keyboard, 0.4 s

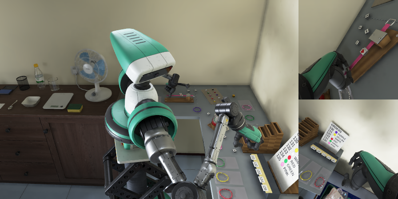R 363 705 745, 1 100 1, 100 -1 -7, 17, tips 17 24 106, 17 69 108, 6 43 74, -10 40 66, -21 39 60. L 120 982 1610, -29 96 3, -16 -2 -99, 5, tips 18 -32 106, 18 -60 108, 6 -44 68, -10 -42 60, -21 -40 55. Base. Camera 1022, -2 53 85, 100 3 0

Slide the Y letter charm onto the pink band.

L> d46 s3 x3
